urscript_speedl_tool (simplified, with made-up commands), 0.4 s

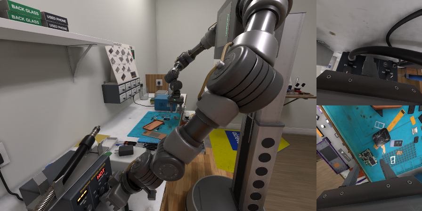R 127 398 1068, 0 100 1, -89 0 45, 60. L -183 423 358, -73 67 17, -23 0 -97, 0. Base. Camera 528, -1 30 95, 100 3 0

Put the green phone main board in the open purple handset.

right: speedl(in_tool([0.010, -0.002, 0.010, 0.01, 0.01, -0.65]), a=5)
right: rq_move(116)
left: speedl(in_tool([-0.025, -0.060, -0.178, -0.01, 0.01, 0.15]), a=5)
left: rq_move(254)
set_base([0.000, 0.000, 0.000])
